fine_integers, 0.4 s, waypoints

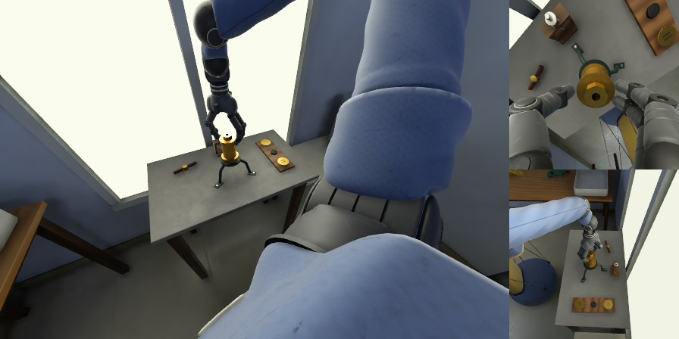R 581 -419 211, -1 0 -100, -91 -42 1, 67, tips 0 -45 176, 15 44 178, -15 44 178. Base. Camera 109 -67 607, 47 -52 -71, -74 -67 0
58118,-41937,21062,26487,-16837,-122,6696,0,-4519,17632,1517,4421,17771,-1517,4432,17812,0,0,0

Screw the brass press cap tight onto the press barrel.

58106,-41919,21037,25143,-18759,-71,4585,0,-3295,17468,1517,3571,17676,-1517,3458,17695,5,34,3
